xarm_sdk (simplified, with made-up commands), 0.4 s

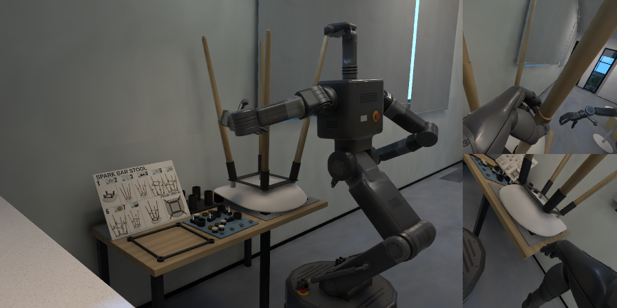R 188 -300 629, 15 9 -99, 85 49 17, 96, tips 15 -12 123, 21 106 124, 4 106 125, -13 107 122, -28 104 102. L 352 167 987, -49 -71 -51, -73 65 -21, 28, tips 16 -27 124, 22 -71 125, 4 -70 125, -13 -64 121, -28 -67 109. Base. Camera -926 1567 1266, 72 -66 -21, -68 -73 0
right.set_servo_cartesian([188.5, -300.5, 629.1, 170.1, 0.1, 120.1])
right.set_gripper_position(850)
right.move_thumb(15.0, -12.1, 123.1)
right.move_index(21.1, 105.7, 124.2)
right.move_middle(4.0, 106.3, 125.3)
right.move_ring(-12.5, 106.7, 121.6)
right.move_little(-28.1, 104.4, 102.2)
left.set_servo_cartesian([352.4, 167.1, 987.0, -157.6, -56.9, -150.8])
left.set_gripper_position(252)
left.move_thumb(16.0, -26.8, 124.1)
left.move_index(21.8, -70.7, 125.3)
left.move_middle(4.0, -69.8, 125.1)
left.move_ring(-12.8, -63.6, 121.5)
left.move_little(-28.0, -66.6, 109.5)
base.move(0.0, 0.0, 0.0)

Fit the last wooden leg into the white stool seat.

right.set_servo_cartesian([188.5, -300.5, 629.2, 170.1, 0.0, 120.1])
right.move_thumb(14.9, -12.0, 123.1)
right.move_index(21.1, 105.6, 124.3)
right.move_ring(-12.6, 106.7, 121.6)
left.set_servo_cartesian([352.3, 167.0, 984.9, -158.1, -56.9, -150.3])
left.set_gripper_position(294)
left.move_thumb(16.2, -24.9, 124.2)
left.move_index(21.9, -73.3, 125.3)
left.move_middle(3.9, -72.4, 125.1)
left.move_ring(-12.8, -66.3, 121.0)
left.move_little(-28.0, -69.2, 109.5)
base.move(0.1, 0.1, 0.0)
